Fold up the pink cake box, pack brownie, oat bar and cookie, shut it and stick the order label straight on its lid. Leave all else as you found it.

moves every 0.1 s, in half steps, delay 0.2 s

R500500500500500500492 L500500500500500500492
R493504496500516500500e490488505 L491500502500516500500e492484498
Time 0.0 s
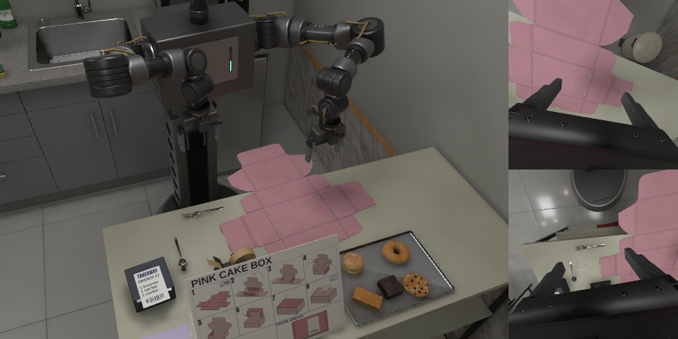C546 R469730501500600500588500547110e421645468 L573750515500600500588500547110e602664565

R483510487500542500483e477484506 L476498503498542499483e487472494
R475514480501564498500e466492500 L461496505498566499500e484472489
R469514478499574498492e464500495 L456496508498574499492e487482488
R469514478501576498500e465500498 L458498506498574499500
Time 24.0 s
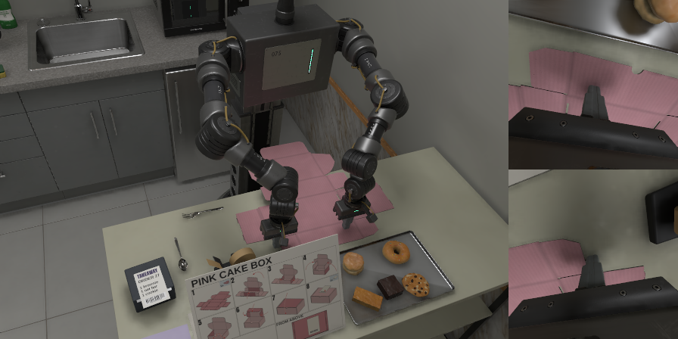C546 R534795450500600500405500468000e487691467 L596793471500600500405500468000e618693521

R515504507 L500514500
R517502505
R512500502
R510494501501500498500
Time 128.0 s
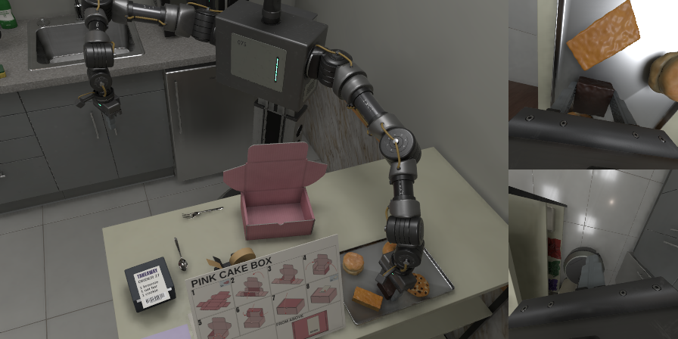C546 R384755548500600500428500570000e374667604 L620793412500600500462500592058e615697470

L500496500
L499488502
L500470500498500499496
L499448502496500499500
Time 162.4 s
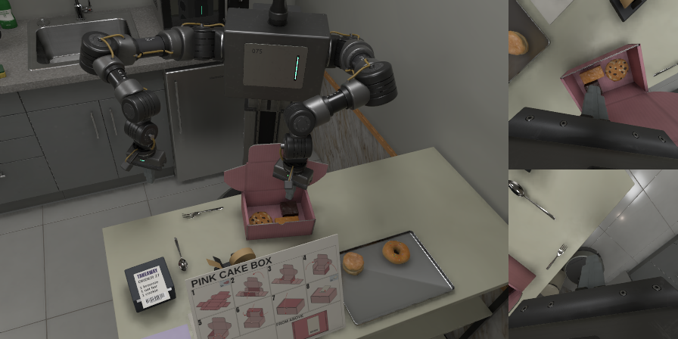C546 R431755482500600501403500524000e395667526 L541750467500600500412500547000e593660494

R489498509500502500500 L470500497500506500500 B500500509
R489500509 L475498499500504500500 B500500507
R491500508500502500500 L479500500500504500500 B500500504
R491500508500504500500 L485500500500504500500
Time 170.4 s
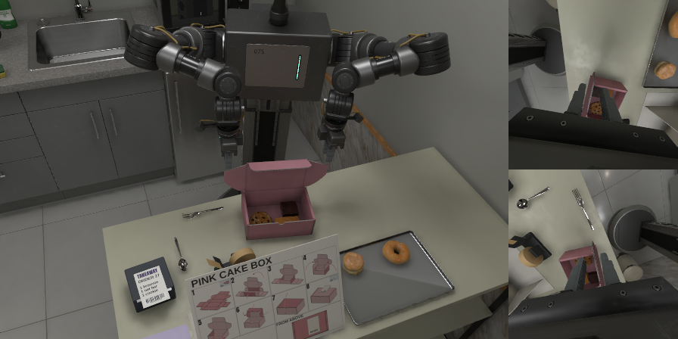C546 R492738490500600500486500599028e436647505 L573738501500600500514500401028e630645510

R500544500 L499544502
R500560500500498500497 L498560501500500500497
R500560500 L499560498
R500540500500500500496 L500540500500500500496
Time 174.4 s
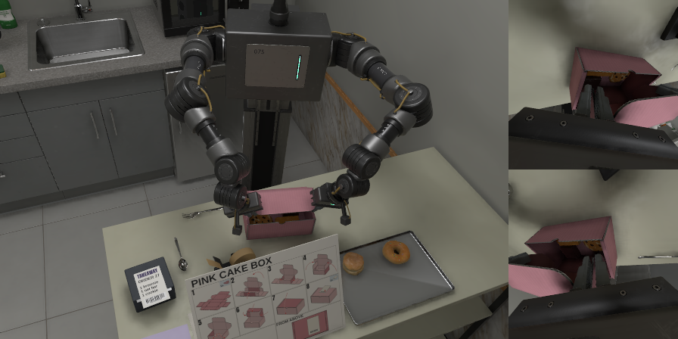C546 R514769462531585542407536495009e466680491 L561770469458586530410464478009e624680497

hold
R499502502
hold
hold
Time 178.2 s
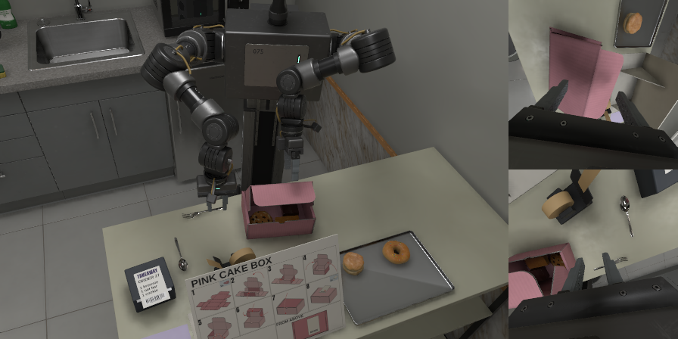C546 R486750453500600500401500485034e449657498 L543738480506591460514459410088e589641505

hold
hold
hold
L503522489502500501497
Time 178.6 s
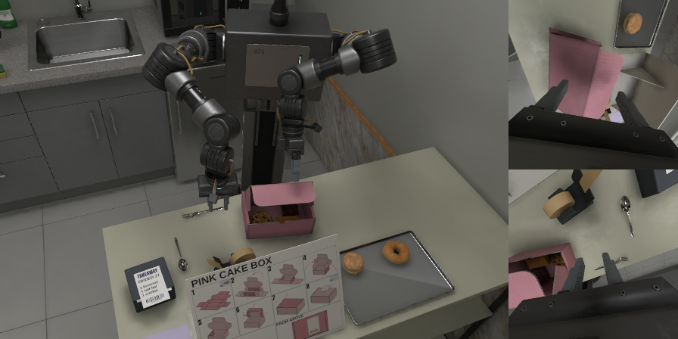C546 R486750453500600500401500485034e449657498 L543738480506591460514459410088e589641504

L504546478504500501494
L505562470504500499500
L502560471506502500500
L501542482510502501500
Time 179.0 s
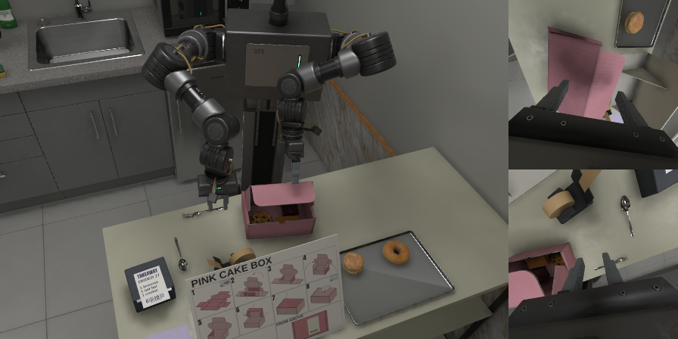C546 R486750453500600500401500485034e449657498 L543745476506592462514461409082e590647501

L500524492513500504500
L501514498518500503500
L501518498520500504496
L501524496522500502500
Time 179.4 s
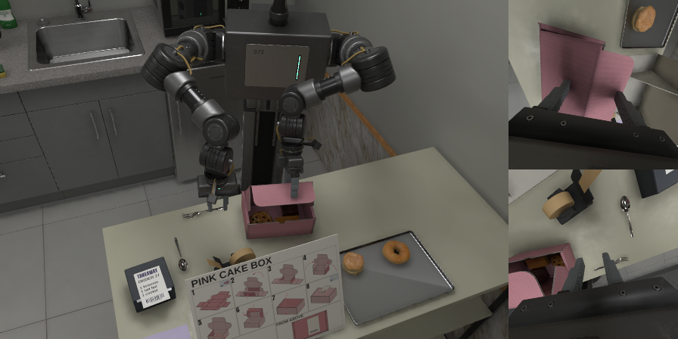C546 R486750452500600500401500485034e449657498 L543751474505595468514468406082e592653499

L502530494524500503495e511524491
L501532496524500503500
L500532500525500506494
L498528506530500505500
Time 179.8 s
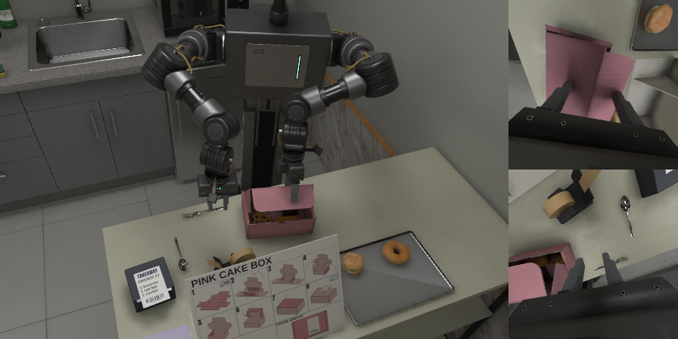C546 R486750453500600500401500485034e449657498 L543755473503598482514482403076e594657497

L500520508534500506490
L499516510534500504500
L500514508534500506490
L499516504530500505494
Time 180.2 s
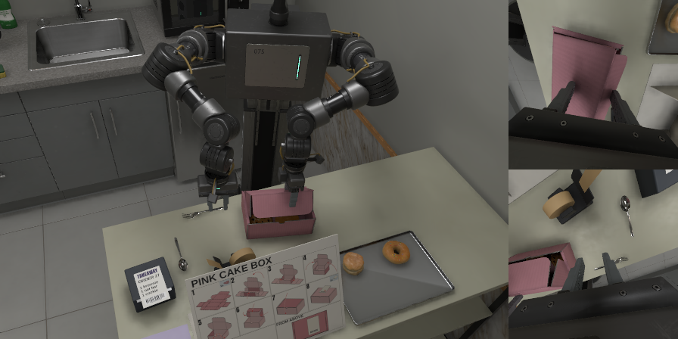C546 R486750453500600500401500485034e449657498 L543759474500600502514502401061e594663495

L501518496526500504500
L500520492522500502500
L500522492522500502500
L502524492524500503500
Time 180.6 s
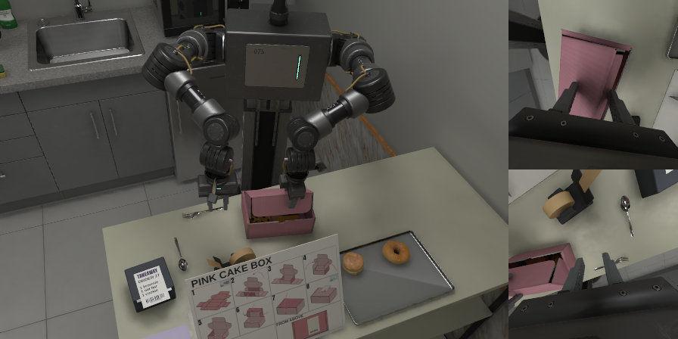C546 R486750453500600500401500485034e449657498 L543762474497598521514521403056e591668494

L502526492526500504500
L502528492524500503500
L500526492518500501509
L503522482496500499500
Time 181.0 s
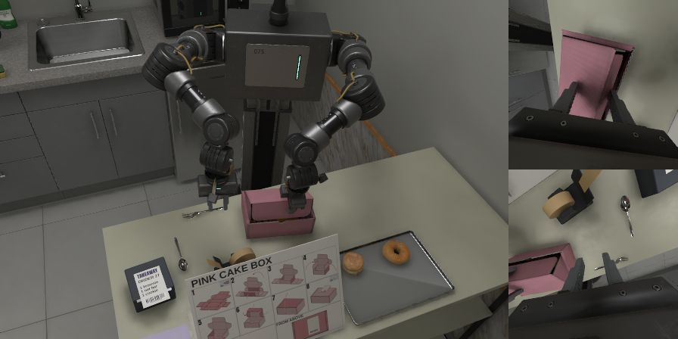C546 R486750453500600500401500485034e449657498 L544766472494593536513537408056e583675493

L504516474473500494521
L507510469456500493500
L504510472454500493512
L505512476456500495500e540478499
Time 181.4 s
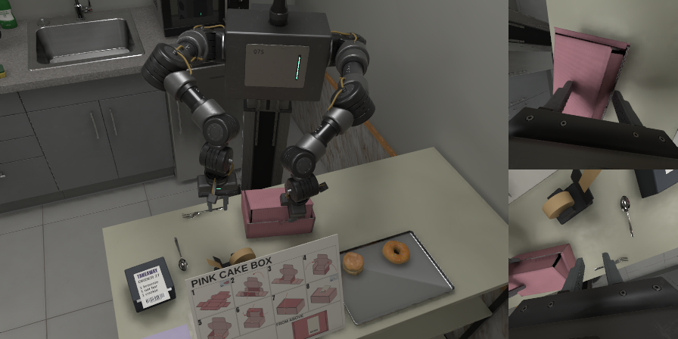C546 R486750453500600500401500485034e449657498 L544770468496596529513529405083e584676493

L501514482462500495503
L502514488470500497500
L500516494480500498500
L501516496
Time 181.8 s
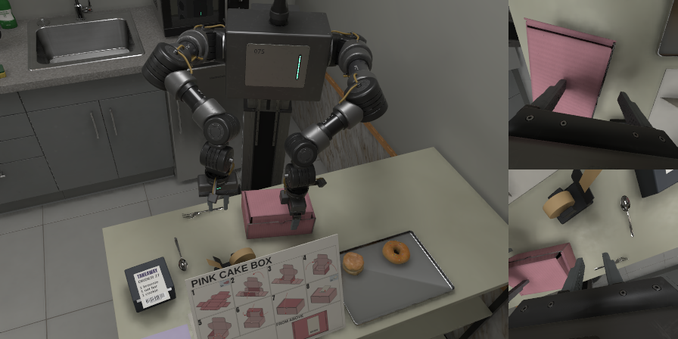C546 R486750453500600500401500485034e449657498 L545772465499600504514504401096e590673493

L501516498
L501512498
L501510498
hold
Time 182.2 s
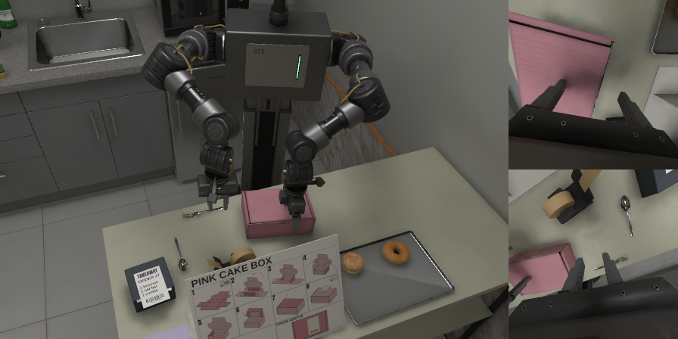C546 R486750453500600500401500485034e449657498 L545774464500600500514500401096e591674493

hold
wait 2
L501496498
L500488500
L500474500
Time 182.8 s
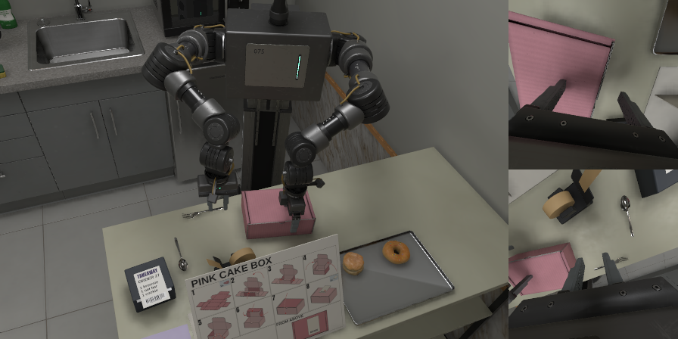C546 R486750453500600500401500485034e449657498 L545774464500600500514500401095e591674493

L500460500
L500446500
L500440500
L499454502
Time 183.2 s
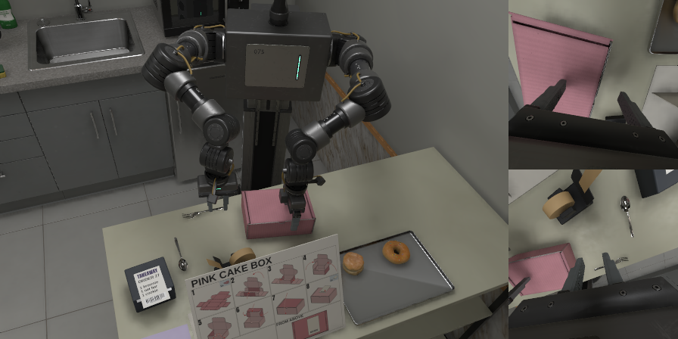C546 R486750453500600500401500485034e449657498 L545768464500600500514500401095e592670494

L501472502
L500488500
hold
R500500500
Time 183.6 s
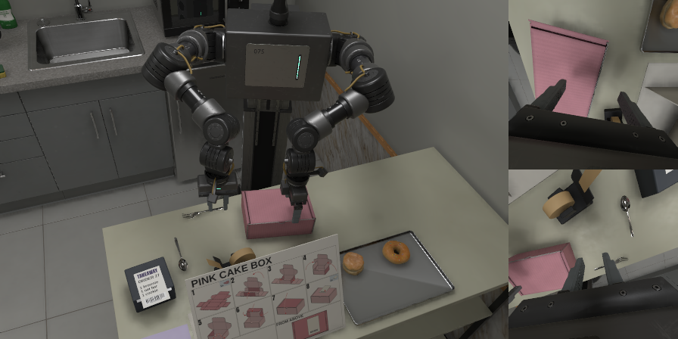C546 R486750453500600500401500485034e449657498 L545761464500600500514500401095e593665495

hold
hold
R500494515 L505472504501520504476e517472507
R500486529 L515444505503540511460e538452513
R498478541 L538432507504554516460e571444519
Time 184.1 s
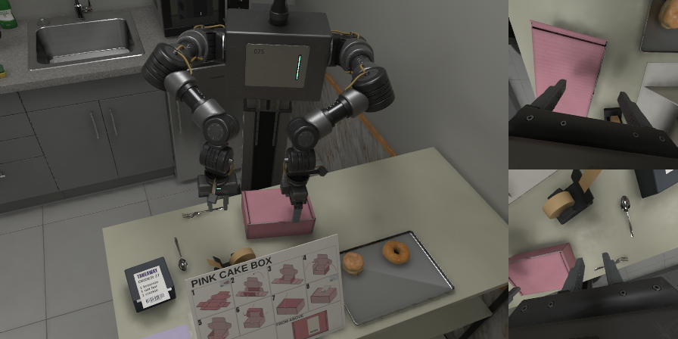C546 R486750453500600500401500485034e449656498 L545761464500600500514500401095e593665495

R499478544500500500497 L561446514504554516460e588458520
R502478542 L576458517504554516461e596466522
R503480539500500500496 L581462514504554516460e592466528
R500484534 L580466513504554516466
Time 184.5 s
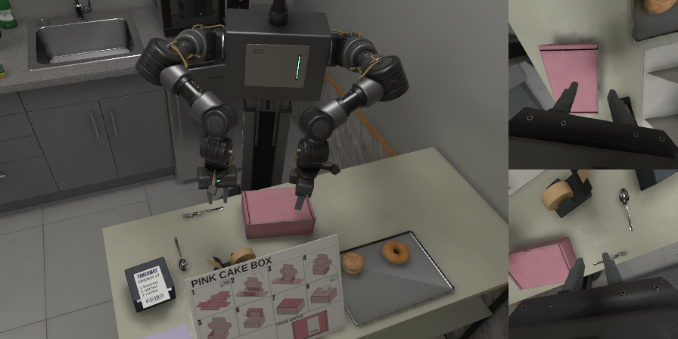C546 R486747460500600500401500485034e444653500 L552750466491600503481501402041e608655499

R498486529 L573468514504550514500
R498488522 L551476511503534509500
R499492518 L527486506503518505500
R499496510502500501500
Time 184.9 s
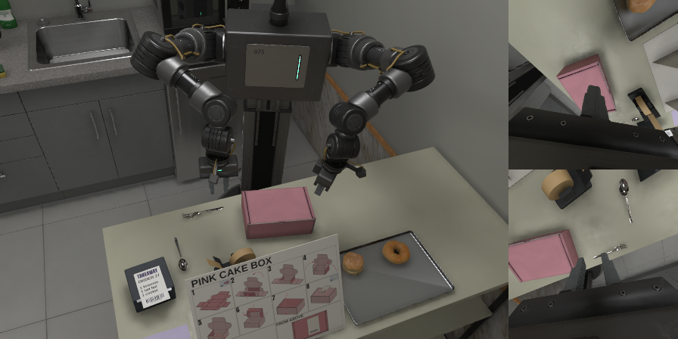C546 R486743466500600499401500485030e441650502 L568743469483598510448500415000e621651504

hold
hold
hold
hold
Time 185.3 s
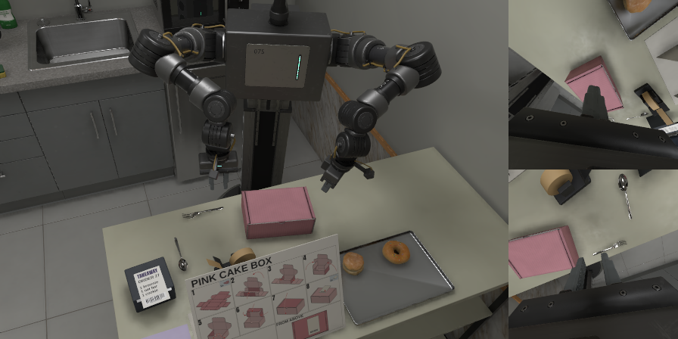C546 R486743467500600500401500485030e440650503 L569743469483598511445500416000e622650504

B496500500
B486500500
B471500500
B457500500
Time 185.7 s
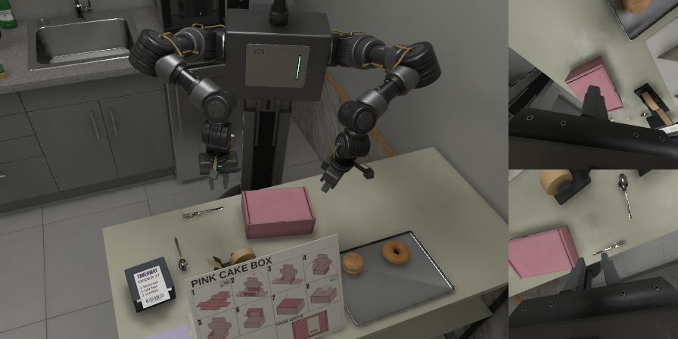C546 R486743469500600501401500485030e440650505 L569743470483598512445501416000e622650506

B447500500
B439500500
B437500500
B439500500
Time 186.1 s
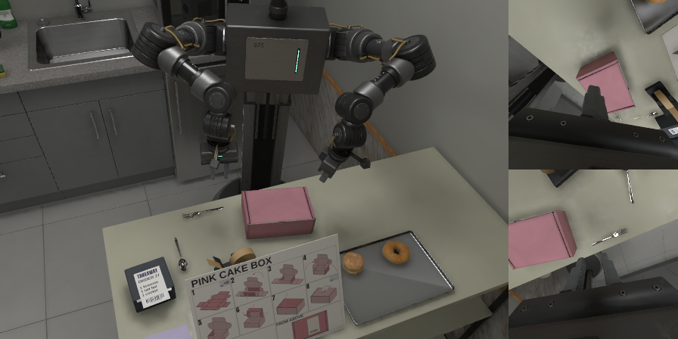C546 R486743490500600500401500485030e440649525 L568743491483598511445500416000e622650526

B447500500
B458500500
B472500500
L501502496 B487500500
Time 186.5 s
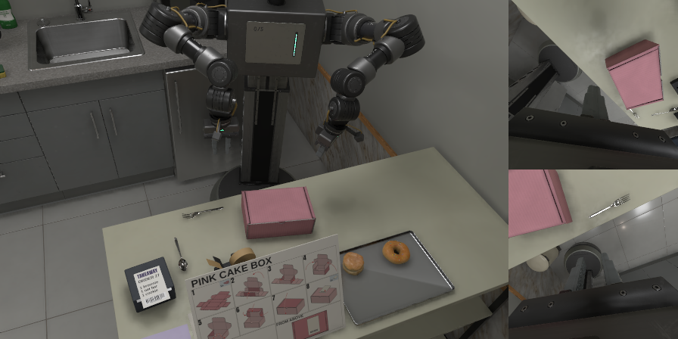C546 R486743513500600500401500485030e440650547 L568743514483598511446500416000e622650548

B497500495
B501500487
B500500476
L496500501 B499500466
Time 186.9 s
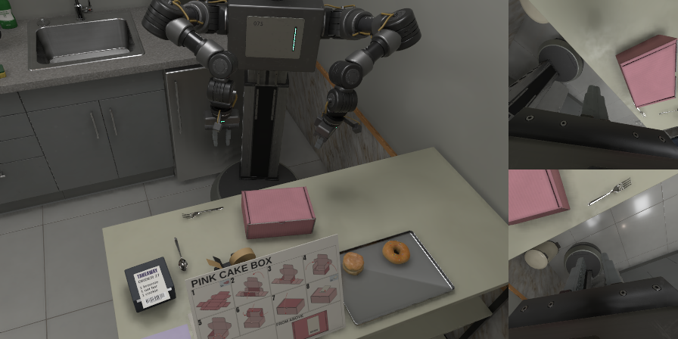C546 R485742516500600500401500486030e439650552 L567743517483598511445500417000e620650550

R496496507 B499500456
R496496507 L494496505 B498500447
B498500439
B498500434
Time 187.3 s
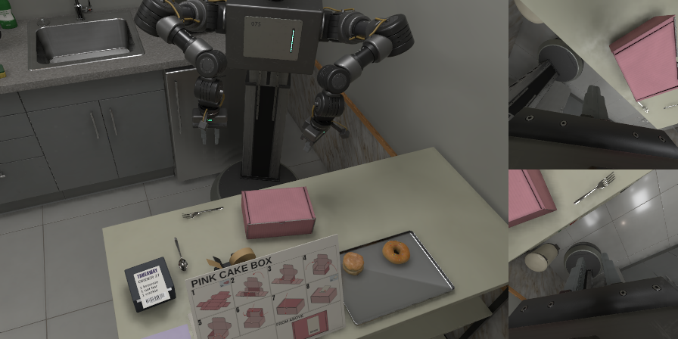C546 R468742523500600500400500498030e428649564 L550743513484598513435500424000e608651541

R498500499 L498500499 B498500428
B498500422
B497500417
B497500416
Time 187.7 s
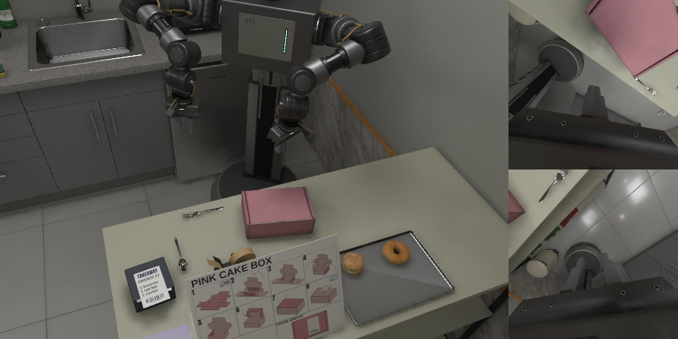C546 R447743536500600500401500516030e412649587 L526743512487598516423500436000e584651528

R499500502 B497500414
B498500414
B497500415
B497500418
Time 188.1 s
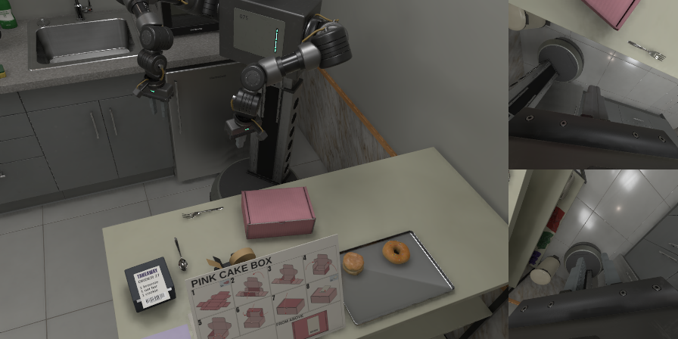C546 R421743561500600500408500539030e400649619 L492743519491598519410500457000e552651520

B497500421
B498500424
B498500431
B498500439
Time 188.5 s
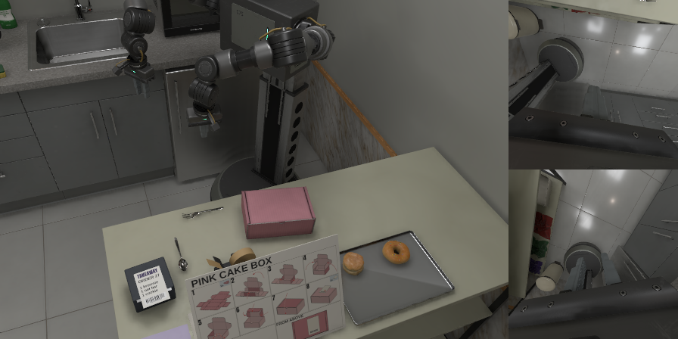C546 R402743593500600500421500561030e396649650 L460743534496598520402500482000e522651519

B498500446
B499500455
R502500499 L502500499 B499500464
R501500496 L503500497 B499500473
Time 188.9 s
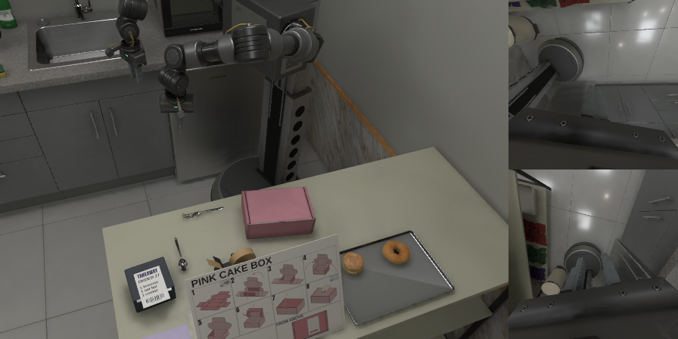C546 R394743615500600500432500573030e397649672 L442743547500598521400500497000e501651523

R501500496 B499500484
R502498494 L505500497 B500500493
B505500498
B513500497
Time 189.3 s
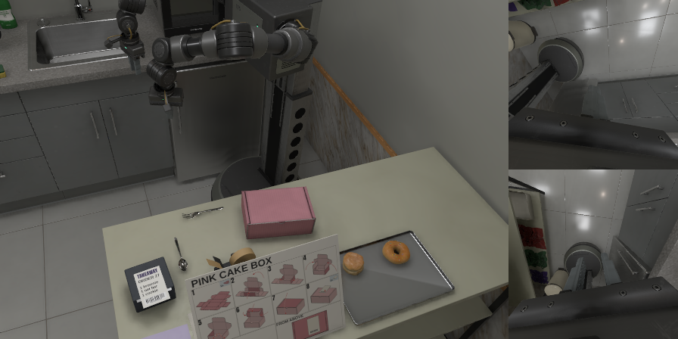C546 R393743622500600500436500577030e399650679 L437743552501598521400500503000e495651525

R498502499 B523500493
B532500490
B540500488
L494502498 B548499485
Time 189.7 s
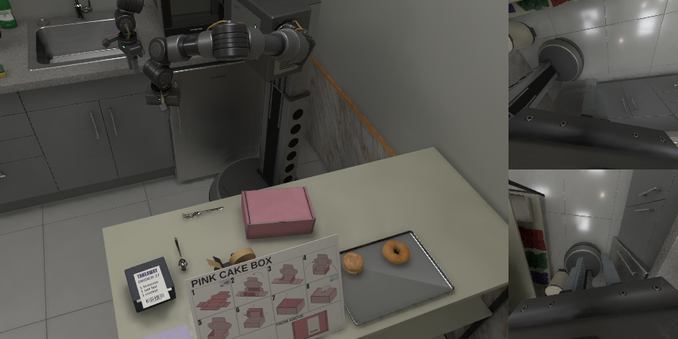C546 R388742621500600500437500578030e392650677 L431742550501598521400500504000e485651521

B556499482
B561499481
B565499480
B568499477
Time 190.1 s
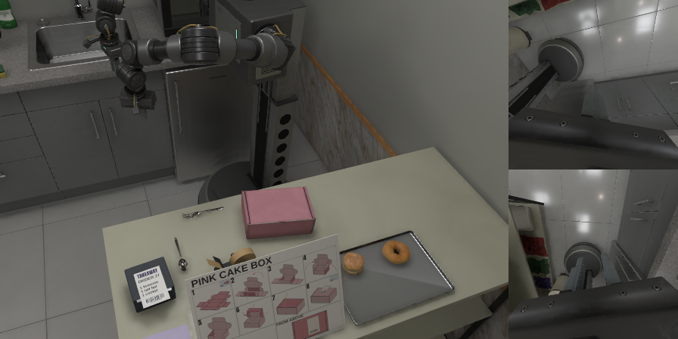C546 R365742616500600500441500581030e375650673 L405743543502598520400500509000e460651512

B571499477
R499500502 L499500502 B572498476
B570498476
B569499478
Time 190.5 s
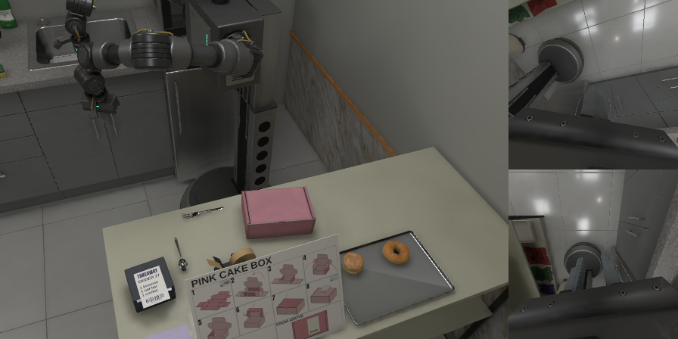C546 R338743613500600500447500585030e352650669 L372743538503598520401500516000e426651503

B567499480
B562499479
B556499480
R504498501 B549499484
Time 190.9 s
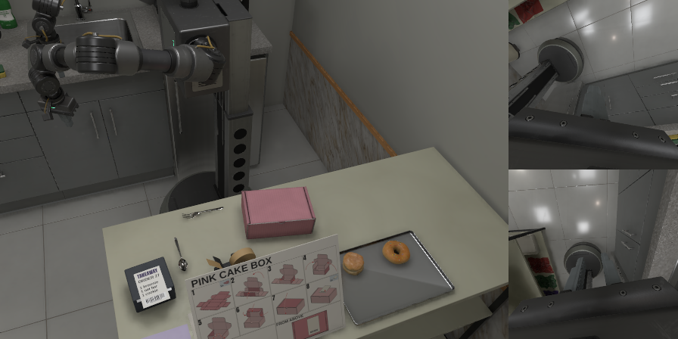C546 R311743611500600500452500588030e329650666 L341743534505598520403500522000e393651496

L506496502 B542499486
B535499489
B525500493
B516500496
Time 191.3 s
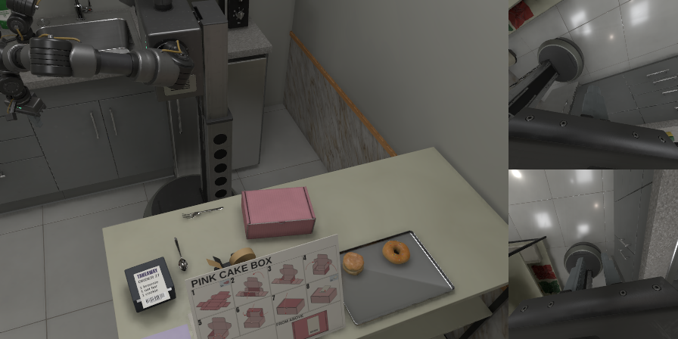C546 R296743611500600500456500590030e314650666 L322743533506598520403500526000e371651493

B507500499
B502500502
B501500507
B502500513
